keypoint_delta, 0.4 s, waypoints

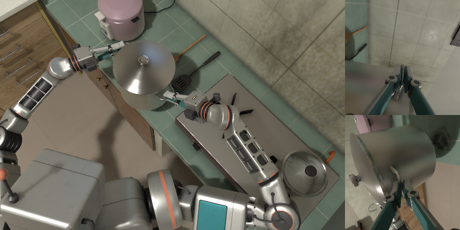R 23 912 402, -68 53 51, 35 84 -40, 7. L -179 910 624, 90 1 44, 1 -100 0, 8. Camera 1195, 4 94 34, 100 -4 0

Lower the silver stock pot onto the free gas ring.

R632456497477506456475494466 L573458435512506472512491472
